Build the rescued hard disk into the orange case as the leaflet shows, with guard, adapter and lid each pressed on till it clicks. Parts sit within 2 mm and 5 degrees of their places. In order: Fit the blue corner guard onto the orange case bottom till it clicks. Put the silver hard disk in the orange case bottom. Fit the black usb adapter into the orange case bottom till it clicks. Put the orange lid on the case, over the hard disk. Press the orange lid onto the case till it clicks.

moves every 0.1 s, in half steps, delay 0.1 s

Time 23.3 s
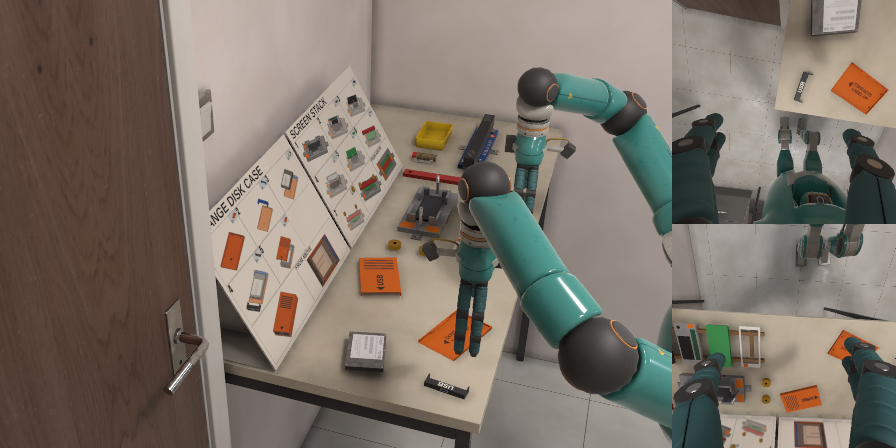C531 R594699607500600500477500403126t500425646i512574647m488574647e649671646 L555698513500600501523499597126t500575645i512426647m488426647e581663446

hold
R500496500 L500496500
R502486499e492500502 L502486499e490504501
R502474499e489492504 L502472501e486500502
R500464500e490480503 L500462500501500502500e489488504
R500454500501500502500e491472499 L500454500e492480507
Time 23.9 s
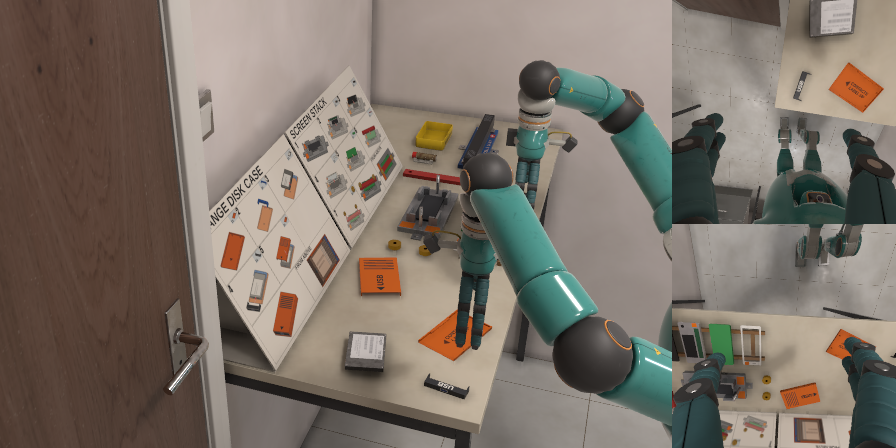C531 R594695607500600500477500403126t500425646i512574647m488574647e648670646 L555693513500600501523499597126t500575645i512426647m488426647e580663447

R502444499e493466496 L502444499e495474512
R502450499e496464495 L502448499e497472511
R500460500e501462496 L500458500e500470506
R500462500e503462497 L500462500e501468504
R502458499e503460497 L502458501501500502500e503466503
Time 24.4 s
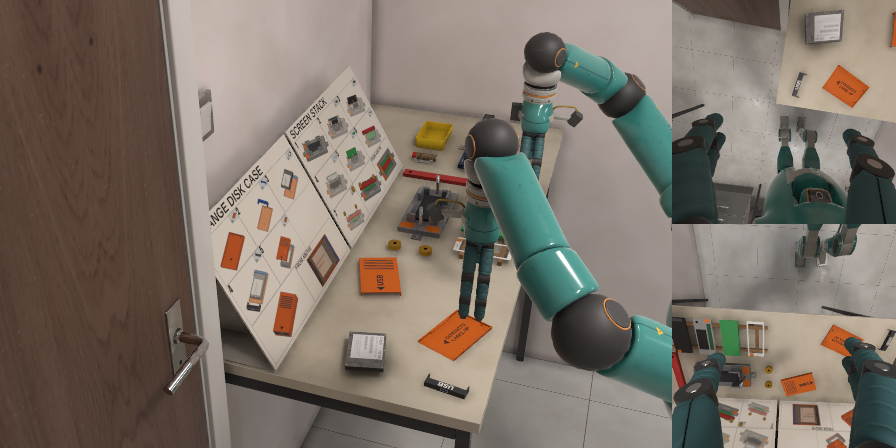C531 R594682607499600501477500403126t500425646i512574647m488574647e647660645 L555680513499600501523499597126t500575645i512426647m488426647e579656449

R502460499e503460497 L502460501e503464503
R500458500501500502500e505458496 L500460500e505462503
R500458500e505456496 L500458500e507460504
R502458499e505456496 L502458499e507460504
R502454499e505454494 L502452499e510458505
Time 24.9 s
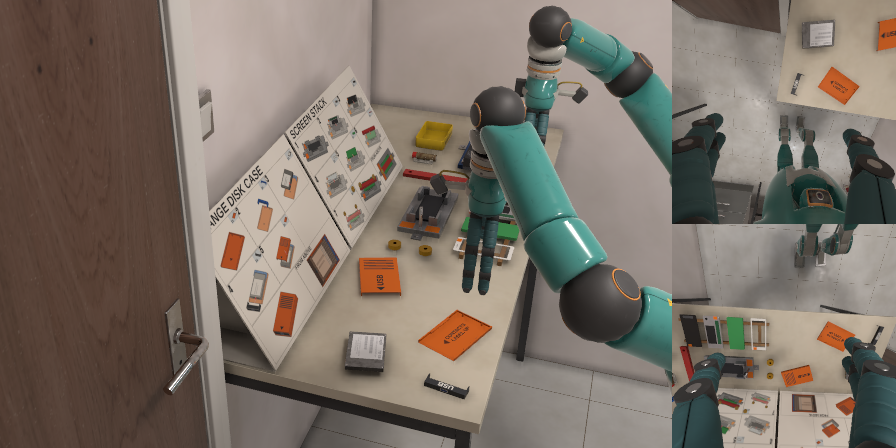C531 R594670607499600501476500403126t500425646i512574647m488574647e648649644 L556668513498600502523499597126t500575645i512426647m488426647e580646450

R499454498e508452491 L500454500501500502500e512456505
R499460498e508456491 L500460500e514460504
R500466500e506464494 L500468500e512466507
R498468501e508464493 L498468501e515464508
R496476501e510462491 L496476501499500498500e517466509
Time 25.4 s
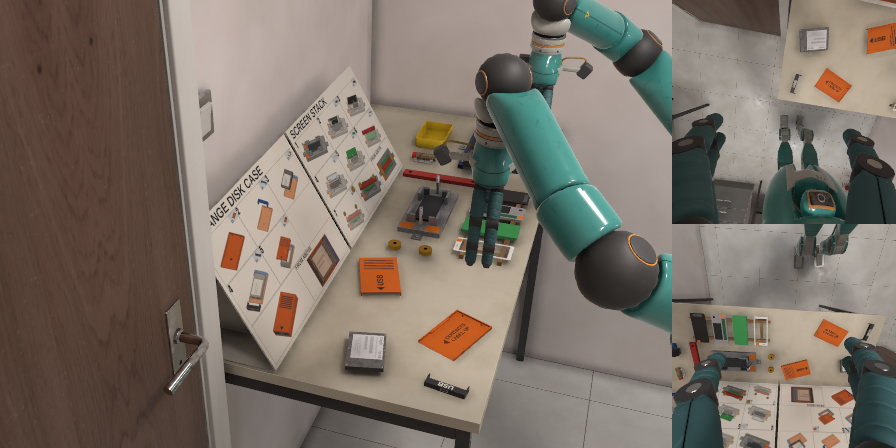C531 R595658607499600501476500403126t500425646i512574647m488574647e649637642 L556656513498600502523499597126t500575645i512426647m488426647e583635451

R494490502499500498500e508472491 L494490502e516478510
R494502502499500496500e499492496 L494506502499500496500e504498507
R494510502 L494512500
hold
hold
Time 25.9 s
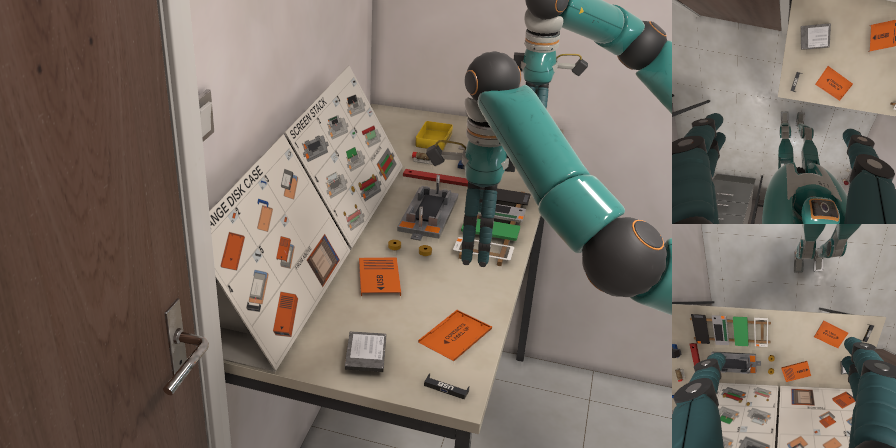C531 R593658608502600500476500403126t500425646i512574647m488574647e650633641 L554657513501600500523499597126t500575645i512426647m488426647e585631453

hold
hold
R500498500
hold
hold
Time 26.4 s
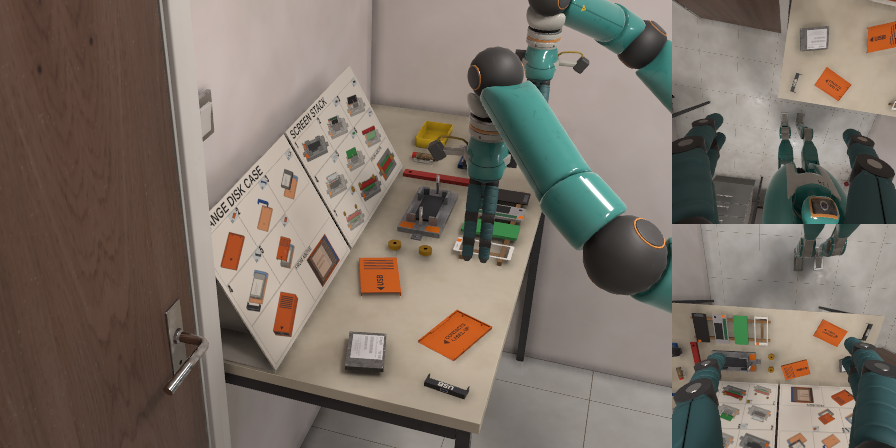C531 R593657607501600500476500403126t500425646i512574647m488574647e650632641 L554655513500600501523499597126t500575645i512426647m488426647e586631453

hold
hold
hold
B501498501
B502496502
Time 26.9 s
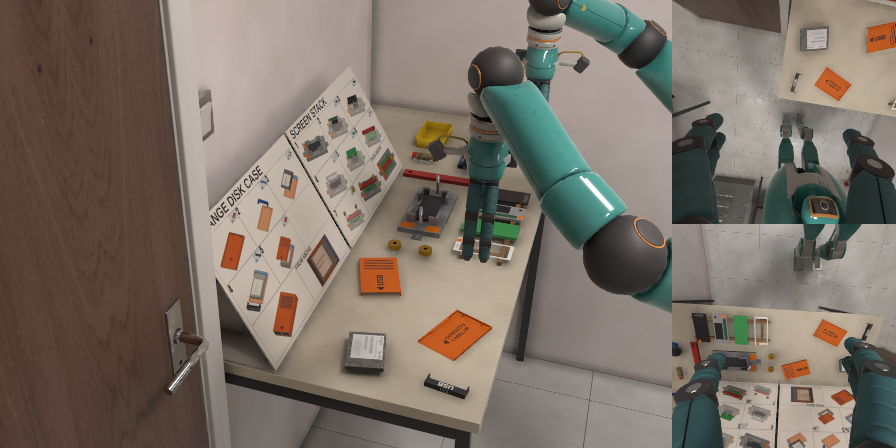C531 R594657607501600500476500403126t500425646i512574647m488574647e650632641 L555655513500600501523499597126t500575645i512426647m488426647e586631453

B503492503
B505489505
B506485507
B507482508
B509479509
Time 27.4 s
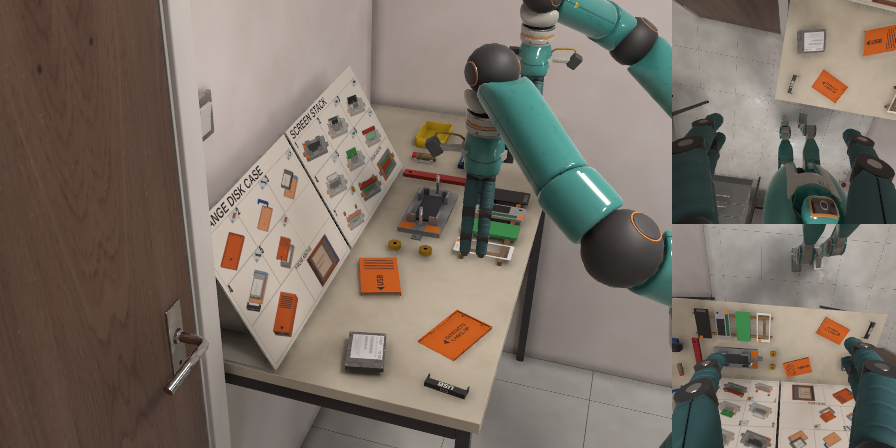C531 R591657612500600500478500402126t500425646i512574647m488574647e647632645 L554655516500600501521499598126t500575645i512426647m488426647e586630457

B510476511
B511474512
B512472513
B514469514
B514467515
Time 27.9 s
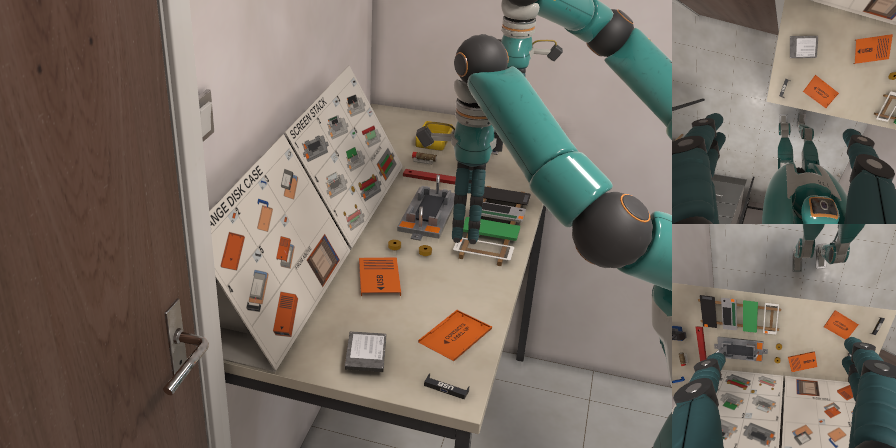C531 R584657623500600500483500402126t500425646i512574647m488574647e639632658 L551655526500600501516499599126t500575645i512426647m488426647e586631467

B515466515
B516464516
B516463517
B516462517
B516462517
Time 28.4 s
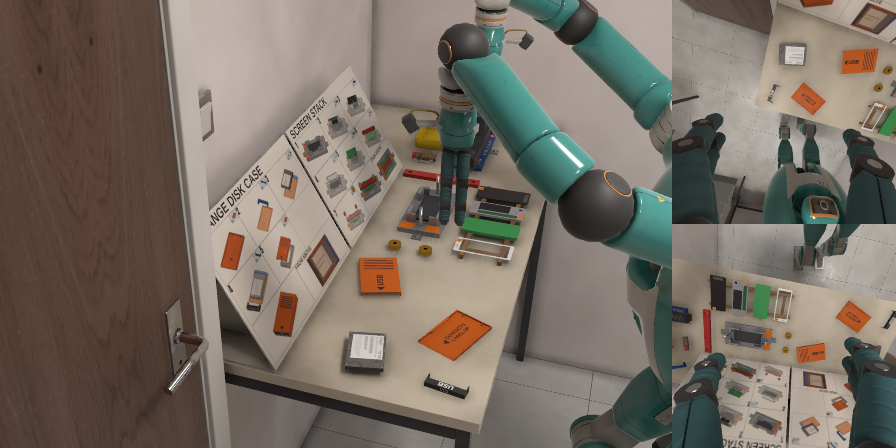C531 R573657638500600500489500401126t500425646i512574647m488574647e627632676 L546655539500600501510499599126t500575645i512426647m488426647e585630482

B516462517
B517462517
B517462517
B516463517
B515464517
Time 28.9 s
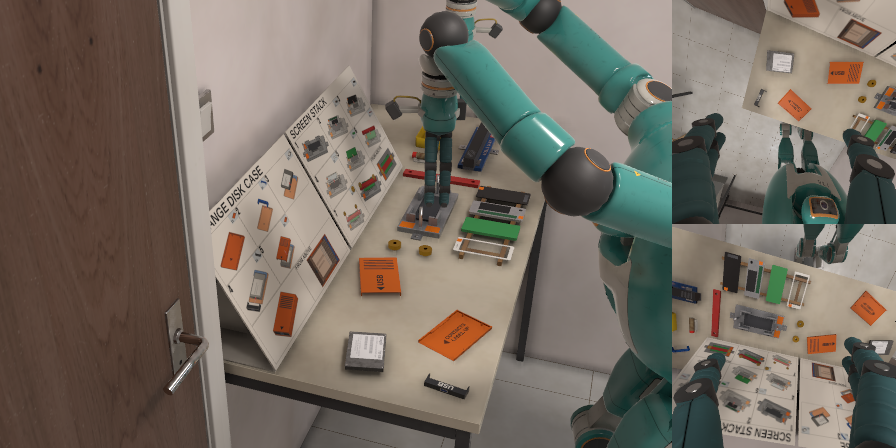C531 R561657653500600500495500400126t500425646i512574647m488574647e612632694 L541655552500600501504499600126t500575645i512426647m488426647e583630498

B515465516
B514467515
B513469514
B513471513
B512473512
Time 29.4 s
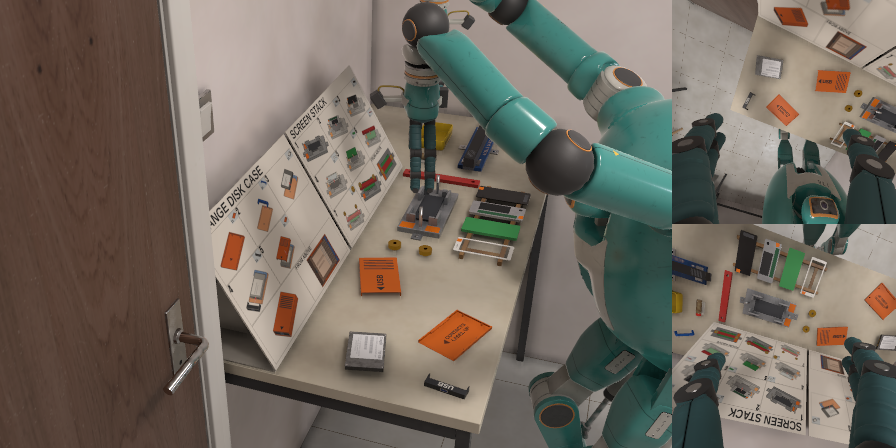C531 R550657665500600500501500400126t500425646i512574647m488574647e598632710 L535655564500600501498499600126t500575645i512426647m488426647e580630512

B510476511
L500500500 B509479510
B508482508
B507484507
B505487505
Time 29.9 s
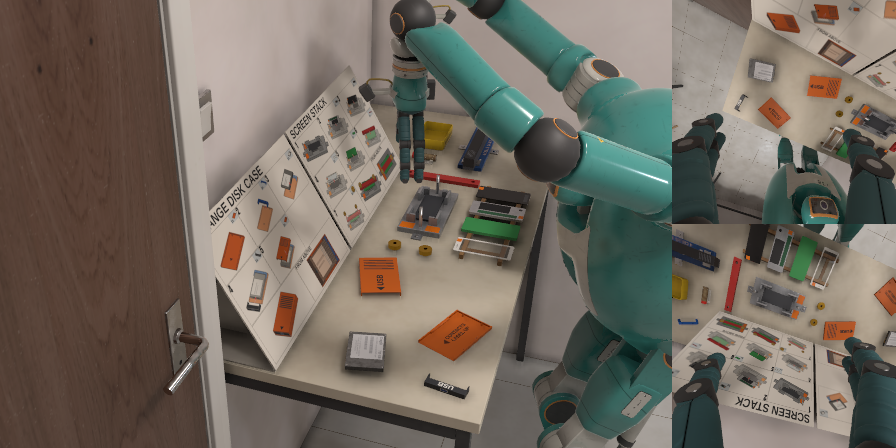C531 R542657673500600500505500400126t500425646i512574647m488574647e587632720 L531655571500600501494499600126t500575645i512426647m488426647e578630522

B503491504
B502495502
hold
hold
hold
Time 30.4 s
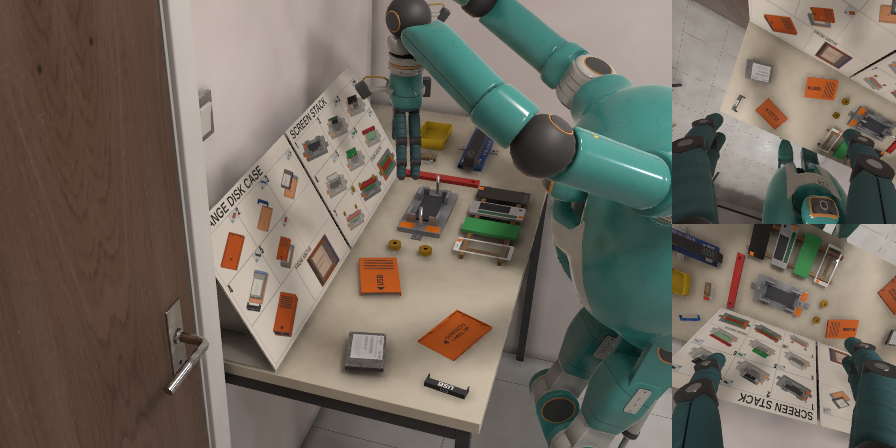C531 R540657675500600500506500400126t500425646i512574647m488574647e584632723 L530655573500600501493499600126t500575645i512426647m488426647e577630525

hold
hold
R500508513500496500500t500508500i500492500m500492500e511496509
R500516527500490500500t500512500i500488500m500488500e523496520
R499526551500480500500t500511500i500489500m500489500e535498533
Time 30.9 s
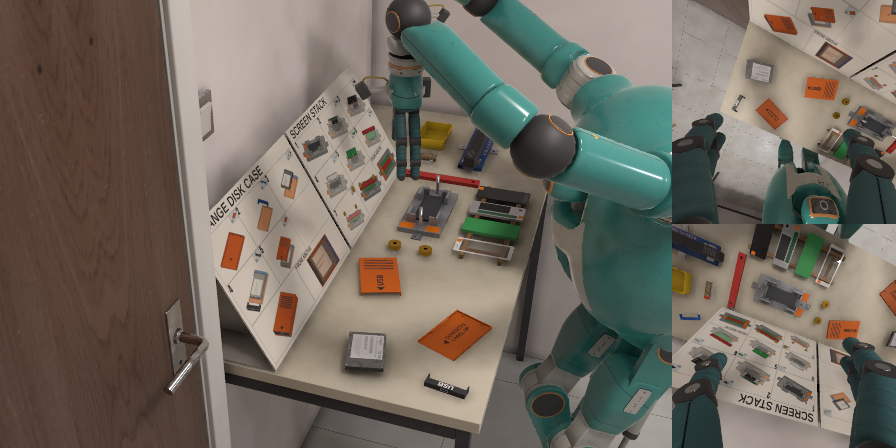C531 R540658677500600501508500400122t500430646i512569647m488569647e585632724 L530655573500600501493499600126t500575645i512426647m488426647e577630525

R499538571500472500500t500509499i500490499m500490499e544510543
R498550590500466500500t500507500i500489500m500489500e547526551
R498556601500462500500t500506500i500489500m500489500e551530551
R499558605500460500500t500506500i500488500m500488500
R499556607499460502500t500507500i500489500m500489500
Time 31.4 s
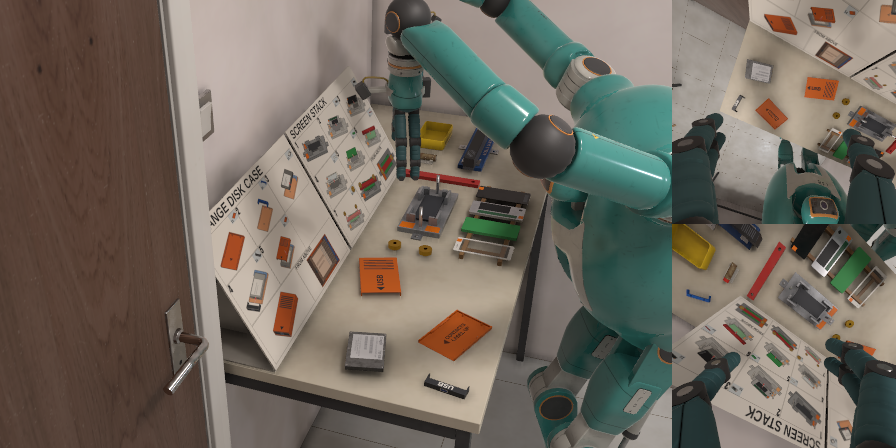C531 R540670699501600500537500407091t500443646i512551647m488551647e597636735 L530655573500600501493499600126t500575645i512426647m488426647e577630525

R497560607501460502500t500507500i500489500m500489500
R498560609500458500500t500508500i500488500m500488500
R497560607500458500500t500509500i500488500m500488500
R497558607501458502500t500509500i500488500m500488500
R497560606502458501500t500509500i500488500m500488500
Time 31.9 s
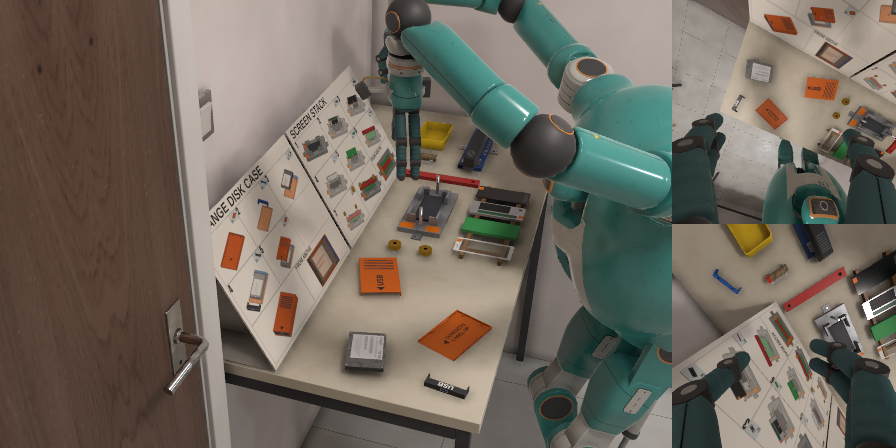C531 R540687729501600499569499428062t500455646i512534647m488534647e610642744 L530655573500600501493499600126t500575645i512426647m488426647e577630525

R497562606502456501500t500510500i500488500m500488500
R494566602501456502500t500512500i500494500m500494500
R491570599501454502500t500512500i500495500m500495500
R485580588501452502500t500513500
R479588575502452501500t500505499i500494499m500494499
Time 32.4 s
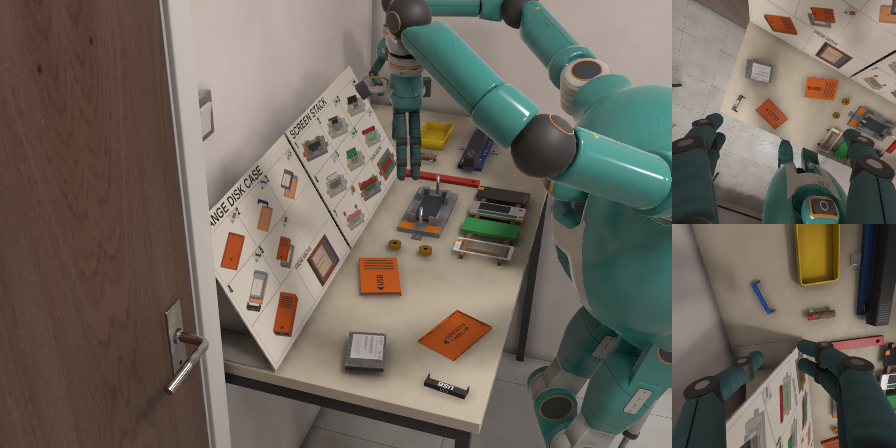C531 R539705757500600499593499462034t500471646i512522647m488522647e613646746 L530655573500600501493499600126t500575645i512426647m488426647e577630525

R480598558502458501500t500517494i500485495m500485495
R482602543501464502500t500506499i500496499m500496499
R487596533501472502500t500516495i500491497m500491497e464532492
R491584526501482502500t500495502i500508502m500508502e472530492
R495558518502488501500t500494502
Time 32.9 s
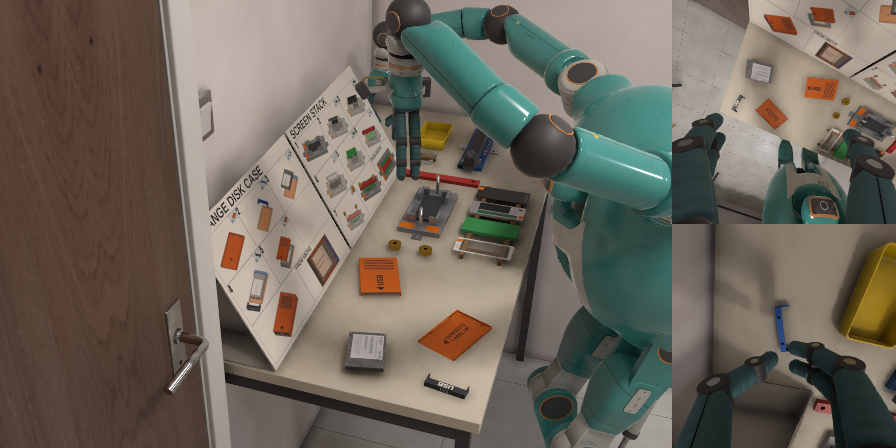C531 R535729770501600499600499493010t500485643i512513645m488513645e603655745 L530655573500600501493499600126t500575645i512426647m488426647e577630525

R500538513
R500520506500498500500
hold
hold
hold
R499510498500498500500
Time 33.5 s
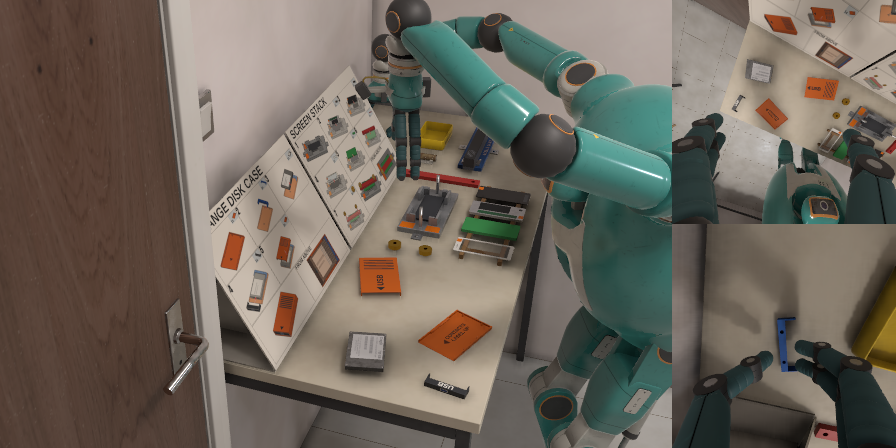C531 R535738774500600500600500499023t500479645i512520646m488520646e600660744 L530655573500600501493499600126t500575645i512426647m488426647e577630525

R498520499
R498526501500498500500
R498526501
R500522500
R500514500
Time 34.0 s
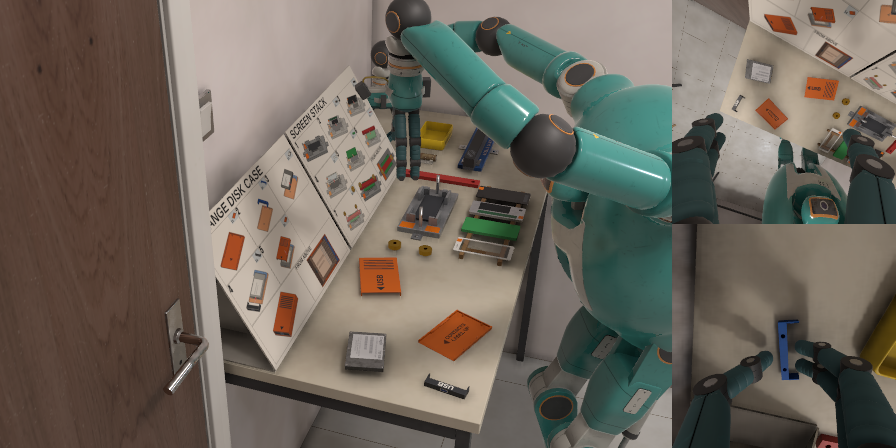C531 R534743774500600500600500500023t500479645i512520646m488520646e599663744 L530655573500600501493499600126t500575645i512426647m488426647e577630525

R500506500
hold
R500502500
Ri500500501
Rt500503501i500497501m500497501
Rt500504501i500496501m500496501
Rt500504500i500495500m500495500
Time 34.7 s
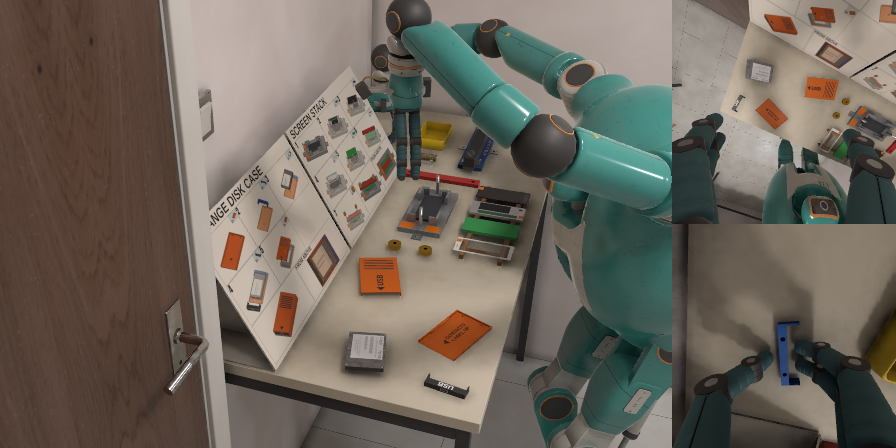C531 R535745773500600500600500500021t500480646i512519647m488519647e598663743 L530655573500600501493499600126t500575645i512426647m488426647e577630525

Rt500506500i500494500m500494500
Rt500506500i500494500m500494500
Rt500505500i500495500m500495500
Rt500506500i500495500m500494500
Rt500501500i500494500m500494500
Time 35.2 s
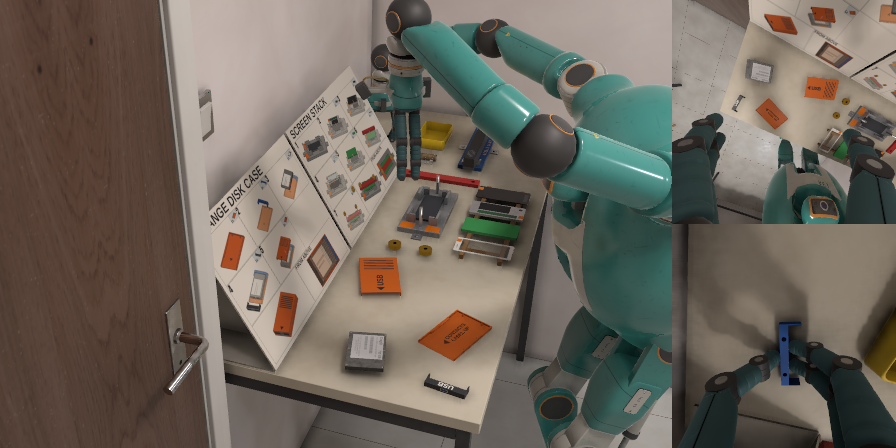C531 R535745774500600500600500500008t500487646i512513647m488512647e598663743 L530655573500600501493499600126t500575645i512426647m488426647e577630525

Rt500503499i500498499m500497499
Rt500508496i500495497m500495497
Rt500513494i500493496m500492496
Rt500513494i500492496m500491496
Ri500491496
R500498500i500491497
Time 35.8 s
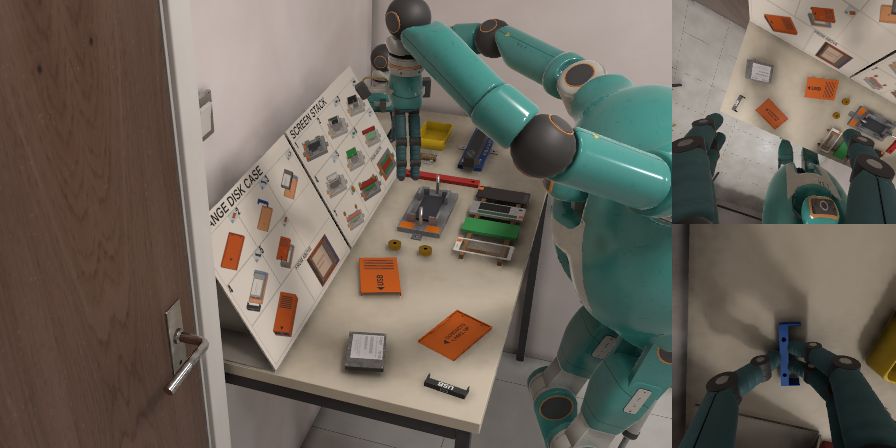C531 R534745773500600500600500500005t500489645i512511646m488510647e598664743 L530655573500600501493499600126t500575645i512426647m488426647e577630525

R500490500
R501470498500496500500
R503448495500488500500
R503424489501474502500
R509408483502458499500
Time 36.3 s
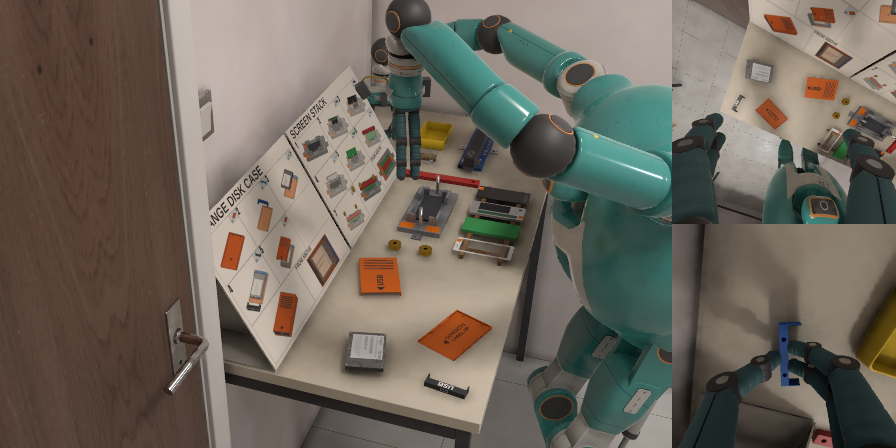C531 R535739773500600500600500505004t500489645i512511646m488510647e600660744 L530655573500600501493499600126t500575645i512426647m488426647e577630525

R534414473502436499500
R560434465500420500500
R577462451500412500500
R579486432500410500500
R566500407499414498500
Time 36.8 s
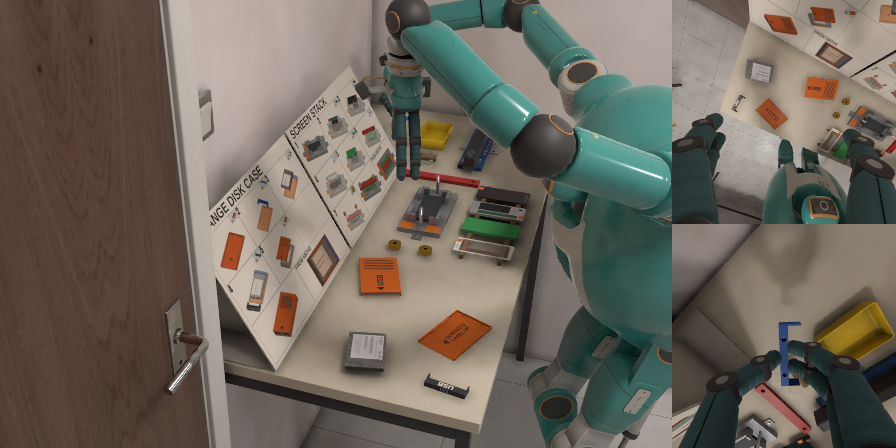C531 R546720764499600501578500562004t500489645i512511646m488510647e618648748 L530655573500600501493499600126t500575645i512426647m488426647e577630525

R547502387499422498500
R533502375498430499500
R523500372498436499500
R517500371499440498500
R515502370500442500500
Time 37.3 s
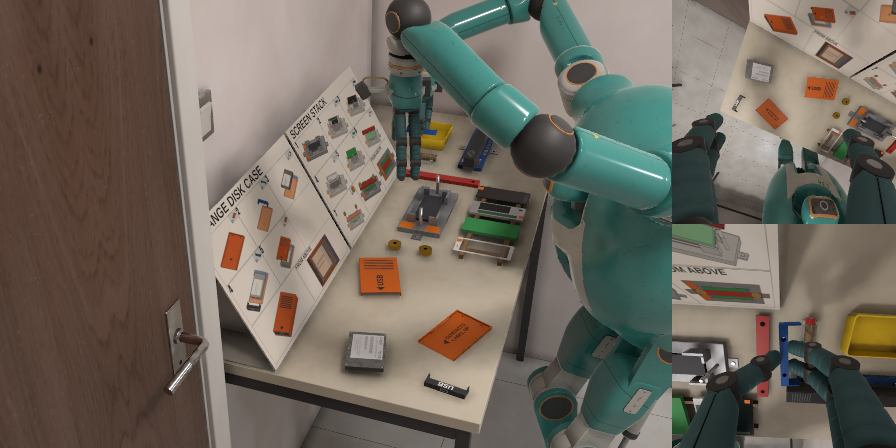C531 R558719734500600501518499598004t500489645i512511646m488510647e628642749 L530655573500600501493499600126t500575645i512426647m488426647e577630525

R511502371498444501500
R509500372498446499500
R511500371499446498500e424520485
R511500371500444500500e413518476
R509500372500444500500e405516469
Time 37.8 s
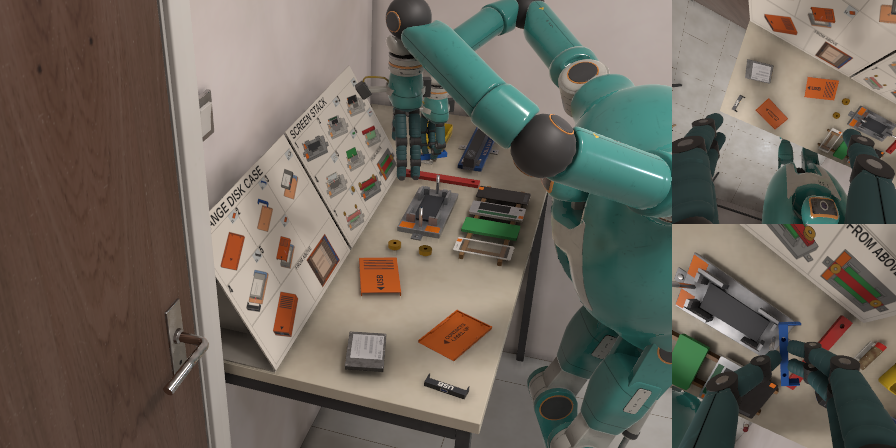C531 R560720698500600501465499593004t500489645i512511646m488510647e614647747 L530655573500600501493499600126t500575645i512426647m488426647e577630525

R511500373499446498500
R511500373499446498500
R509500372498444501500
R509502372498444501500e395518411
R509500374500446500500e401512396
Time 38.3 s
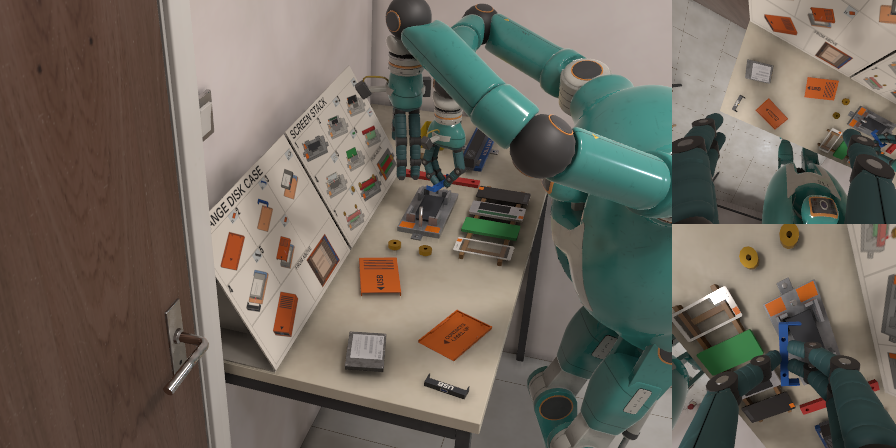C531 R562720663500600501422499562004t500489645i512511646m488510647e585653733 L530655573500600501493499600126t500575645i512426647m488426647e577630525

R511500371500446500500e410512385
R511502371499446498500e423514379
R509500372499444498500e439510374
R511500373498444501500
R511502373498446501500
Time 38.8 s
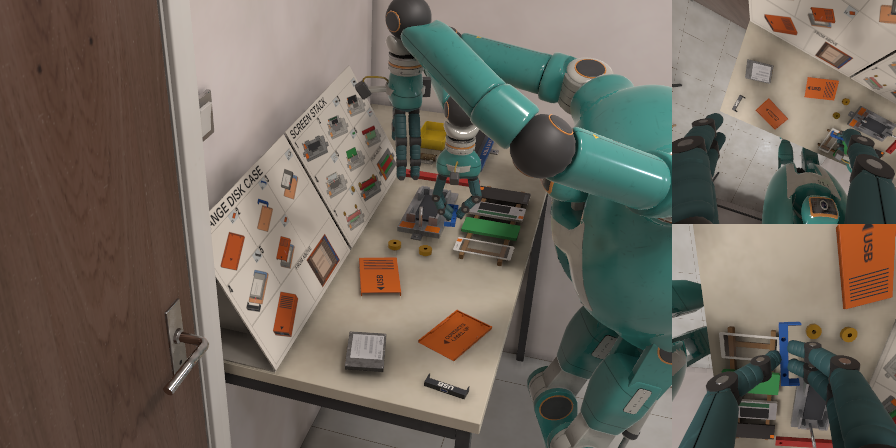C531 R564720628501600501401500515004t500489645i512511646m488510647e562656701 L530655573500600501493499600126t500575645i512426647m488426647e577630525

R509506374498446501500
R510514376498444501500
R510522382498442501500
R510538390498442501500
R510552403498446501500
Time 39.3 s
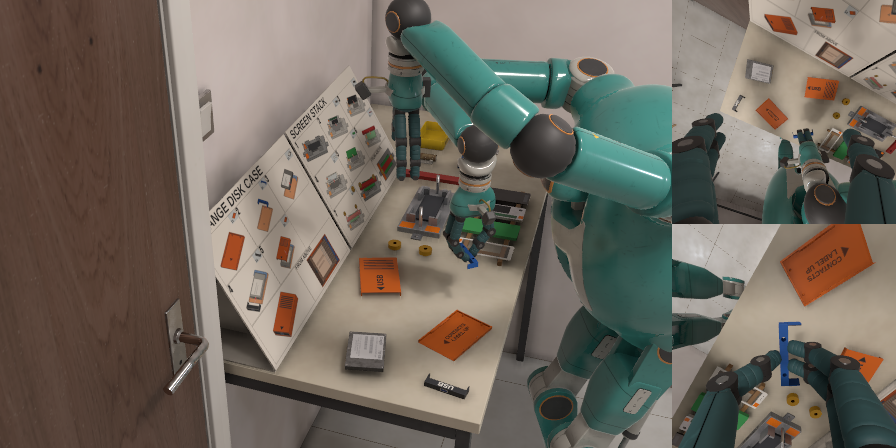C531 R566722596500600501405501468004t500489645i512511646m488510647e556660666 L530655573500600501493499600126t500575645i512426647m488426647e577630525

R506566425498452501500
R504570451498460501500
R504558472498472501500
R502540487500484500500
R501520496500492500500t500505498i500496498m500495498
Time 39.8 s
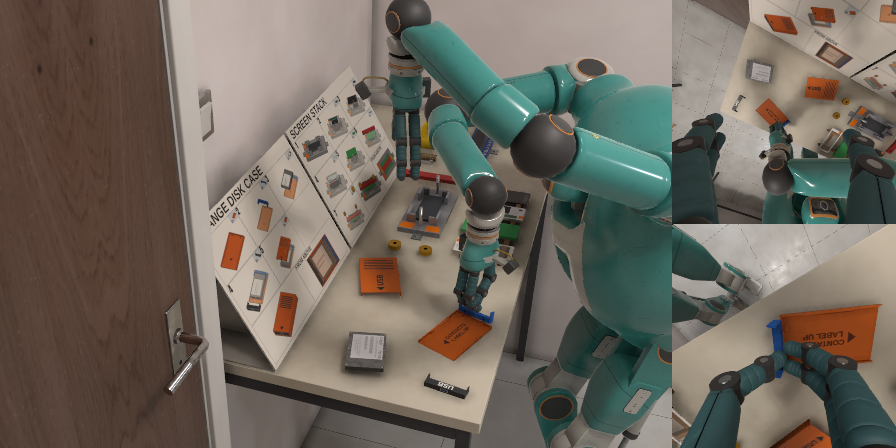C531 R568739575500600501430501428000t500496642i512506645m488505645e559670648 L530655573500600501493499600126t500575645i512426647m488426647e577630525

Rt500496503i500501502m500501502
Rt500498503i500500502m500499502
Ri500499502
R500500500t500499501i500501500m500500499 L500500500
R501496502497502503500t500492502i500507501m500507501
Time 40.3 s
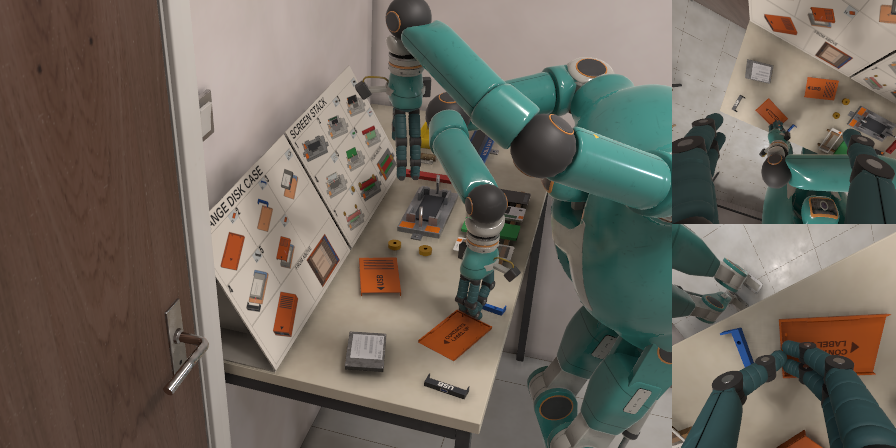C531 R568741574500600501433501426000t500495645i512506647m488505647e560672647 L530655573500600501493499600126t500575645i512426647m488426647e577630525

R504490505491504505500t500473503i500526503m500527503
R507484510483510507500t500457501i500538502m500542502
R511482515478518511500t500459498i500539499m500539499
R514482519474532510500t500474497i500527497m500527497
R515484523471546507500
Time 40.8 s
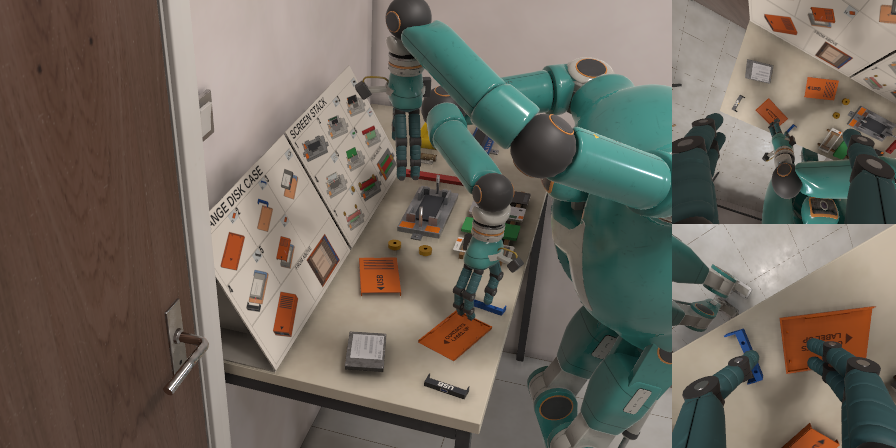C531 R569738576493599490428488432066t500457647i512539649m488541649e558670654 L530655573500600501493499600126t500575645i512426647m488426647e577630525

R516488524473556502500
R515492523474558496500
R515498521474560491500i500501500
R514502519476560489500
R514502519478558488500
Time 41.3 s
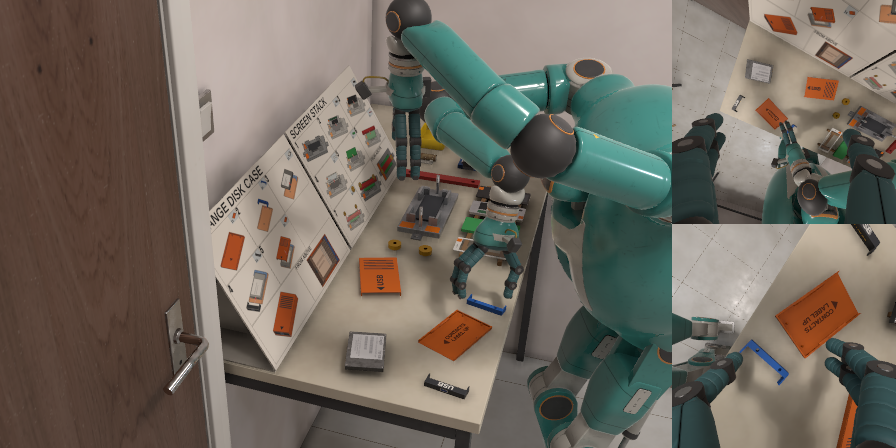C531 R573735582482594471405476480091t500445645i512553647m488554646e556674667 L530655573500600501493499600126t500575645i512426647m488426647e577630525

R514502519479558486500
R512504517481552485500
R510504514483544486500
R507502510486534490500
R504502507491522492500
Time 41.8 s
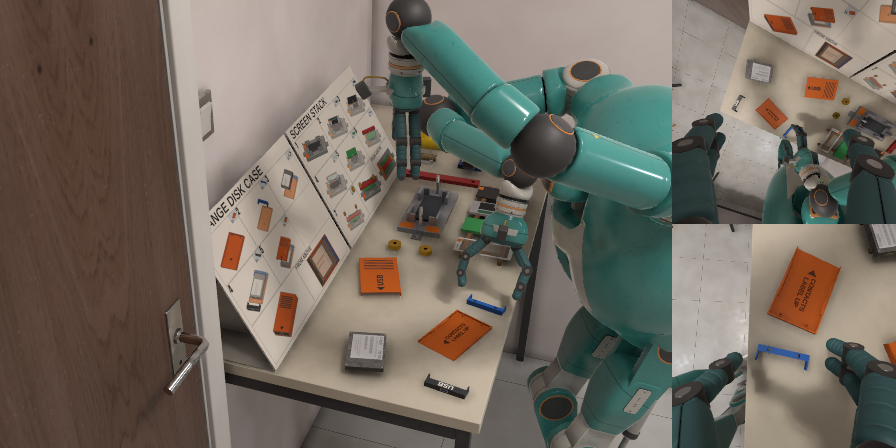C531 R577736586476590463406489533092t500445645i512554647m488554646e558685674 L530655573500600501493499600126t500575645i512426647m488426647e577630525

R503502503494512495500
hold
hold
R496512501
R494524502
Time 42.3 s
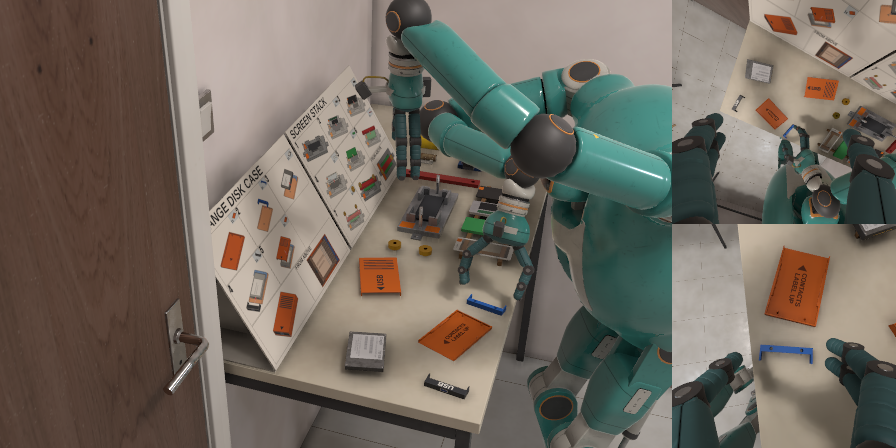C531 R578736587476589461410494544092t500445645i512554647m488554646e558688676 L530655573500600501493499600126t500575645i512426647m488426647e577630525

R496532501502500499500
R498532499
R499526498
R500518500
R500508500
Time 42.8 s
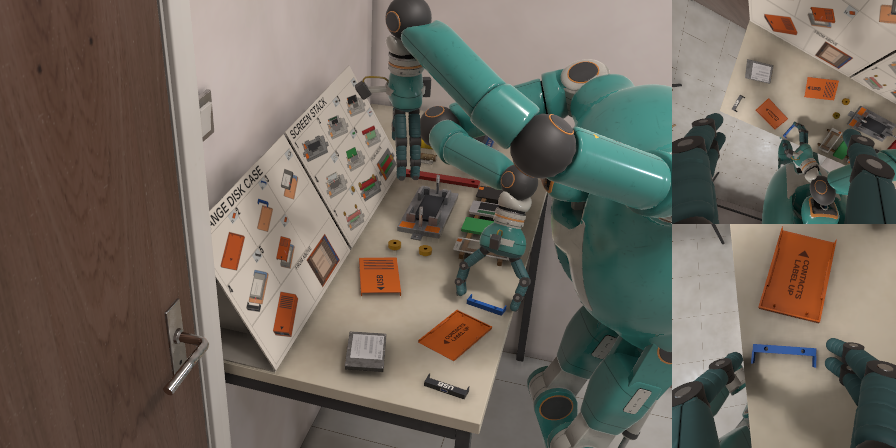C531 R577744587476589462410494544092t500445645i512554647m488554646e560692677 L530655573500600501493499600126t500575645i512426647m488426647e577630525

R500504500
hold
hold
Rt500505500i500496500m500495500
R500500500t500513500i500488500m500487500
hold
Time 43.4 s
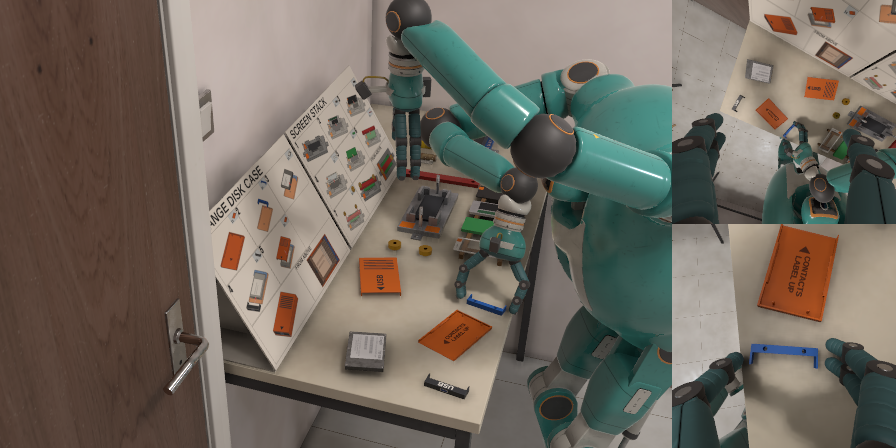C531 R577745587476589462410494543088t500448645i512552647m488553646e560693677 L530655573500600501493499600126t500575645i512426647m488426647e577630525

Rt500500501i500499500m500498500
Rt500502500i500501500m500499500
Rt500503500i500501500m500499501
Rt500507500i500496500m500496501
Rt500506500i500495500m500495501
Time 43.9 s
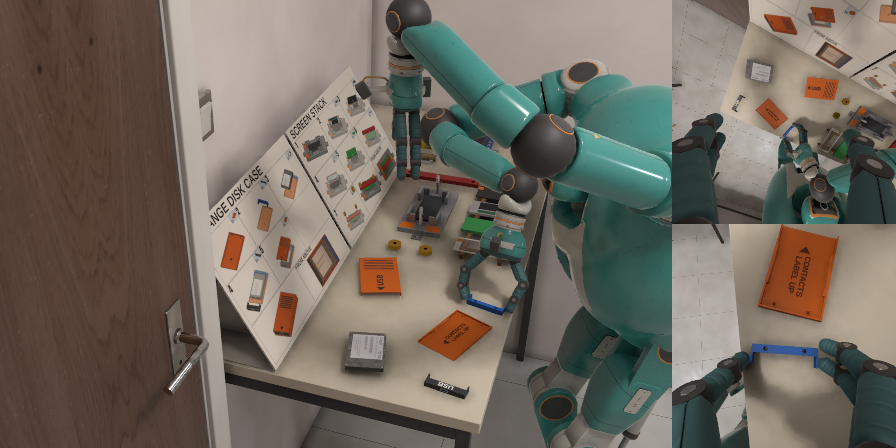C531 R577745587476589462410494543075t500453646i512546647m488546646e560693677 L530655573500600501493499600126t500575645i512426647m488426647e577630525

R500500500m500495500
R498490501
R498480501t500507499i500496499m500493499
R498474501512502492500t500507499m500492499
R495476504526502484500i500496500
